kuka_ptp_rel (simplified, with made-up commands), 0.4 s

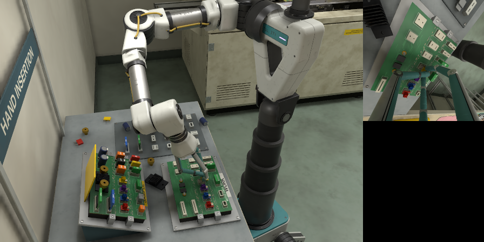R joints 91 15 -115 91 -68 66 80, 358 84 54, -34 10 -93, -91 22 35, 11, tips 0 13 191, 10 7 201, -9 5 201. Torso joints 435. Base. Camera 757 748 892, -35 -71 -61, -89 45 -1

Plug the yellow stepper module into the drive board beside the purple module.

PTP_REL {A1 -5.69, A2 0.42, A3 2.05, A4 -9.29, A5 7.86, A6 6.19, A7 -10.75}
GRIP(0.0)
SET_thumb({thumb_x 0.0, thumb_y -3.0, thumb_z 1.3})
SET_index({index_x 2.0, index_y 1.1, index_z 1.2})
SET_middle({middle_x -2.0, middle_y 1.0, middle_z 1.0})
